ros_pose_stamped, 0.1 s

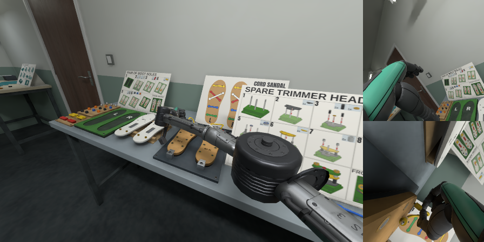R 802 -111 58, 32 -90 -29, 90 39 -20, 0, tips 18 38 106, 19 52 109, 7 45 63, -10 43 56, -22 41 51. L 472 236 454, 76 1 -65, -65 0 -76, 96, tips 15 12 123, 21 -106 124, 4 -106 125, -13 -107 122, -28 -104 102. Base. Head -5 8. Camera 230 -9 331, 90 -9 -43, -9 -100 3
right_pose: {position: {x: 0.8019, y: -0.1111, z: 0.0578}, orientation: {x: 0.390, y: 0.704, z: -0.391, w: 0.447}}
right_gripper: {position: 0.0000}
right_thumb: {thumb_x: 0.0178, thumb_y: 0.0381, thumb_z: 0.1064}
right_index: {index_x: 0.0190, index_y: 0.0518, index_z: 0.1085}
right_middle: {middle_x: 0.0067, middle_y: 0.0450, middle_z: 0.0626}
right_ring: {ring_x: -0.0099, ring_y: 0.0432, ring_z: 0.0560}
right_little: {little_x: -0.0217, little_y: 0.0415, little_z: 0.0509}
left_pose: {position: {x: 0.4724, y: 0.2356, z: 0.4541}, orientation: {x: -0.645, y: 0.641, z: -0.293, w: 0.295}}
left_gripper: {position: 0.0960}
left_thumb: {thumb_x: 0.0151, thumb_y: 0.0120, thumb_z: 0.1231}
left_index: {index_x: 0.0211, index_y: -0.1057, index_z: 0.1242}
left_middle: {middle_x: 0.0040, middle_y: -0.1062, middle_z: 0.1253}
left_ring: {ring_x: -0.0125, ring_y: -0.1069, ring_z: 0.1215}
left_little: {little_x: -0.0281, little_y: -0.1044, little_z: 0.1022}
base: {forward: 0.0000, left: 0.0000, turn_left: 0.000}
head: {pan: -0.092, tilt: 0.144}

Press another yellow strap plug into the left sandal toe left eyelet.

right_pose: {position: {x: 0.8019, y: -0.1081, z: 0.0457}, orientation: {x: 0.389, y: 0.707, z: -0.390, w: 0.443}}
right_gripper: {position: 0.0004}
right_thumb: {thumb_x: 0.0198, thumb_y: 0.0566, thumb_z: 0.0944}
right_index: {index_x: 0.0231, index_y: 0.0338, index_z: 0.0952}
right_middle: {middle_x: 0.0067, middle_y: 0.0444, middle_z: 0.0633}
right_ring: {ring_x: -0.0101, ring_y: 0.0435, ring_z: 0.0558}
right_little: {little_x: -0.0213, little_y: 0.0414, little_z: 0.0509}
left_pose: {position: {x: 0.4746, y: 0.2358, z: 0.4533}, orientation: {x: -0.645, y: 0.641, z: -0.293, w: 0.294}}
base: {forward: 0.0000, left: 0.0001, turn_left: 0.000}
head: {pan: -0.095, tilt: 0.144}
